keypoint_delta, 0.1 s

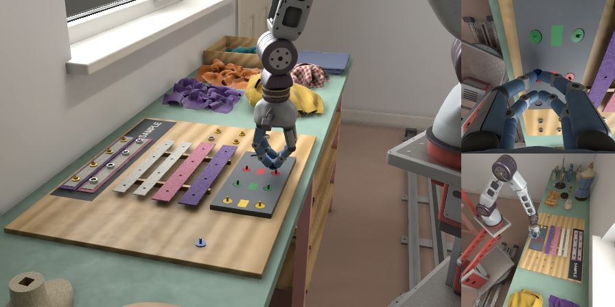R 104 513 1133, 3 99 11, -96 0 29, 4, tips 18 -9 147, 18 11 148, -18 7 147, -18 -6 147. Base. Camera 581, 0 41 91, 100 0 0

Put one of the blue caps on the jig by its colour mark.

R514500546498500508507500505t500504498i500492497m500495498r500505498 B500500500
